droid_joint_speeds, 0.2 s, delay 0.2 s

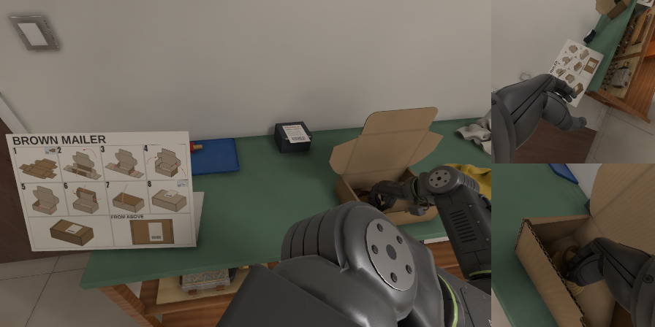R joints -58 13 86 98 86 -71 -47, -6 -619 25, 0 0 -100, 90 -43 0, 2, tips 13 31 104, 17 46 105, 3 44 105, -11 48 102, -23 43 92. L joints 73 84 -64 117 -53 55 122, 434 242 231, 25 -23 -94, -15 95 -27, 40, tips 12 -13 104, 17 -66 105, 3 -66 106, -11 -66 102, -23 -68 92. Torso joints 656. Base. Head -57 41. Camera 96 -71 554, 41 -63 -66, -84 -54 0

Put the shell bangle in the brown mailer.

[-0.01, 0.00, 0.01, 0.01, 0.01, -0.01, 0.01, 0.96, 0.000, -0.033, 0.010, 0.001, 0.029, 0.008, -0.001, 0.011, 0.002, -0.002, 0.013, 0.002, 0.000, 0.000, 0.000, 0.00, 0.00, 0.00, 0.00, 0.00, 0.00, 0.00, 0.50, 0.000, 0.000, 0.000, 0.000, 0.000, 0.000, 0.000, 0.000, 0.000, 0.000, 0.000, 0.000, 0.000, 0.000, 0.000, 0.000, 0.000, 0.000, 0.00, 0.00, 0.00]
